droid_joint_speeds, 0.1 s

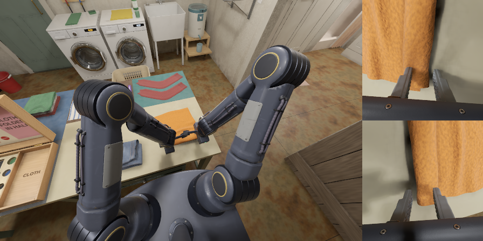R joints 8 32 2 137 -115 21 15, 359 -215 863, 28 0 -96, 96 0 28, 34. L joints -42 57 -2 117 -77 25 24, 362 -34 840, 28 0 -96, -96 0 -28, 34. Torso joints 555. Base. Head -16 56. Camera 41 -21 1557, 54 -16 -83, -28 -96 0

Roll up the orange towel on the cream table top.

[0.08, 0.10, 0.05, -0.04, -0.15, 0.05, 0.11, 0.69, 0.00, 0.00, 0.00, 0.00, 0.00, 0.00, 0.00, 0.69, 0.000, 0.000, 0.000, 0.00, 0.00, 0.00]
